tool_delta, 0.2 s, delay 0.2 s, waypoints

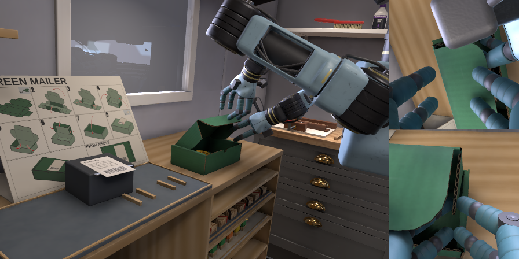R 165 243 1050, -71 57 42, 52 0 86, 1, tips 19 -7 131, 19 10 131, -19 6 131, -19 -8 131. L 133 157 1011, -28 87 41, 49 50 -71, 36, tips 19 26 131, 19 -26 131, -19 -25 131, -19 26 131. Base. Camera 1226, 2 22 97, 100 -8 0

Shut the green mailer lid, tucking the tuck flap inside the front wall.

R505524472514481494536t500482499i500517499m500518500r500483500 L500501502500500498501i500499500m500500500r500500500 B500500501
